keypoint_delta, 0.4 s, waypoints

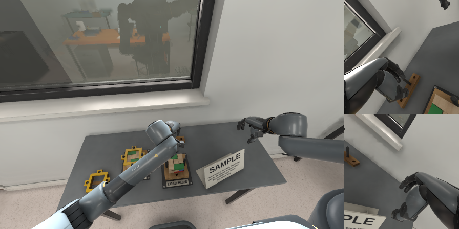R 349 523 368, -1 100 -1, -13 1 99, 62, tips 16 8 123, 27 86 125, 6 86 125, -13 40 66. L 11 569 385, 3 100 7, -36 8 -93, 25, tips 17 -26 123, 25 -68 125, 6 -67 124, -13 -40 67. Base. Camera 1517, 0 72 69, 100 0 0

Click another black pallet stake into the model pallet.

R500500500501500495500500504t500500500i500500500m500501500r500501499 L470528554502500496494499508t500500500i500500500m500500500r500500499 B500500500
